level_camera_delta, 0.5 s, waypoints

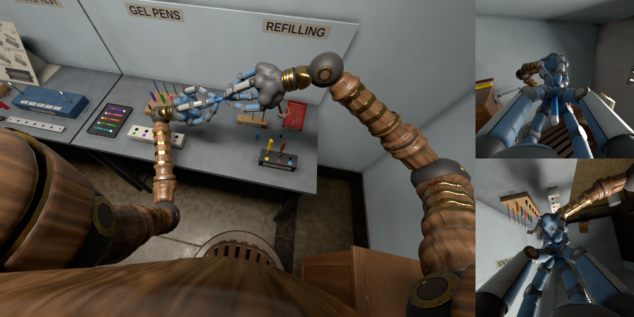R -25 446 475, -87 47 17, -49 -73 -47, 0, tips 0 -9 179, 10 0 179, 0 10 180, -10 0 179. L -85 480 489, 84 -50 -21, -21 -66 73, 7, tips 0 12 178, 13 0 179, 0 -14 179, -13 0 179. Camera 772, 0 88 48, 100 0 0

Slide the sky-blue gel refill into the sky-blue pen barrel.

R494504501500500500505t500497500i503500500m500503500r497500500 L500500500500500500493t500493496i487499493m500512494r514501492
